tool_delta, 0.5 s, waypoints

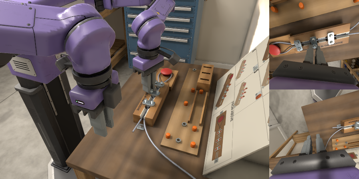R -85 328 306, 0 100 0, 43 0 90, 18. L 27 412 557, 0 100 0, -72 0 -69, 12. Base. Camera 472, -3 60 80, 100 5 0

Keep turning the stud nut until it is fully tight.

R500500501500500500500 L501496501500500550515 B500500500
